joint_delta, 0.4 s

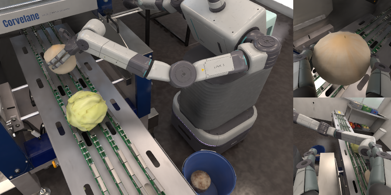R joints 74 64 7 133 123 -75 66, 550 -196 1038, 29 87 -39, 93 -17 31, 126, tips 0 -75 146, 12 74 147, -12 74 147. L joints 108 -14 -48 45 -134 59 -87, 848 -263 828, 56 -54 -63, -69 -72 1, 119, tips 0 69 146, 12 -69 147, -12 -67 147. Torso joints 13. Camera 974 657 1472, -36 -57 -73, -85 53 1

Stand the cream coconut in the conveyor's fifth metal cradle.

R496500502501500500499500 L468511481516493474506485t500465504i500530504m500533503
